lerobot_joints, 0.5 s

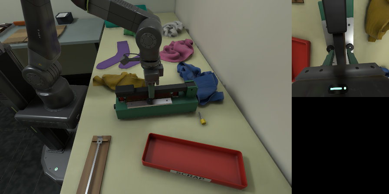R joints 1 32 82 0 67 -12, 555 -73 107, 0 0 -100, -20 98 0, 42. Torso joints 329. Base. Camera 597 -527 529, -10 70 -71, 99 10 -4
{"j1.pos": 1.0, "j2.pos": 31.9, "j3.pos": 81.6, "j4.pos": 0.1, "j5.pos": 66.6, "j6.pos": -12.4, "grip.pos": 38, "t1.pos": 329.0, "forward.pos": 0.0, "left.pos": 0.0, "turn_left.pos": 0.0}

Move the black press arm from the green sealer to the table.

{"j1.pos": 1.0, "j2.pos": 32.0, "j3.pos": 81.5, "j4.pos": 0.1, "j5.pos": 66.7, "j6.pos": -12.4, "grip.pos": 2, "t1.pos": 329.0, "forward.pos": 0.0, "left.pos": 0.0, "turn_left.pos": 0.0}
